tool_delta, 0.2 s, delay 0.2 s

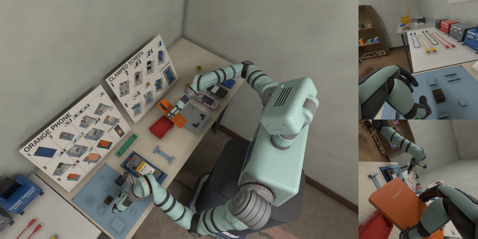R 35 958 620, -52 84 -13, -45 -41 -79, 69, tips 12 -1 104, 17 80 106, 4 81 105. L -197 1031 214, -48 81 33, 39 -14 91, 14, tips 15 -21 91, 14 -59 91, 5 -36 61. Base. Camera 1105, 6 85 52, 100 -7 0

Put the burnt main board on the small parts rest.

R500500500500500500485t500521500i500483501m500493500 L450505490500503484500t500500500i500500500m500499501 B500500500
